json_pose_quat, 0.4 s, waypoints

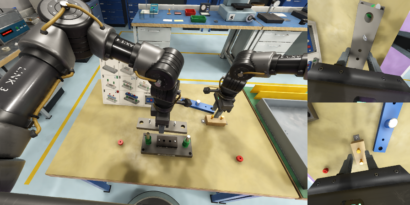R 554 -283 92, 0 0 -100, 100 0 0, 37. L 419 -7 155, 0 0 -100, -100 4 0, 50. Base. Camera 129 5 630, 66 5 -75, 8 -100 0
{"right": {"position": [0.554, -0.283, 0.092], "rotation": [0.001, 0.707, 0.708, 0.001], "gripper": 0.037}, "left": {"position": [0.419, -0.007, 0.155], "rotation": [0.000, -0.692, 0.722, 0.001], "gripper": 0.050}, "base": [0.000, 0.000, 0.000]}

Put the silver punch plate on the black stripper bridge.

{"right": {"position": [0.554, -0.282, 0.092]}, "left": {"position": [0.395, -0.037, 0.152], "rotation": [0.000, -0.705, 0.710, 0.001], "gripper": 0.040}}
